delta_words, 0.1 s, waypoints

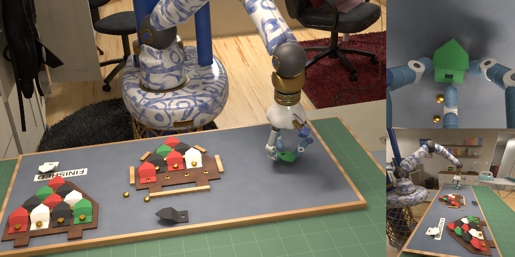R 171 673 1063, -2 99 10, -97 -5 23, 38, tips 0 -31 146, 23 17 146, -19 11 144. Base. Camera 707, -4 49 87, 100 8 0

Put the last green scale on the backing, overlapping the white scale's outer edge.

R left 6 up 22 near 2 ccw 1 close 9t500506499i498491499m500500501 B500500500
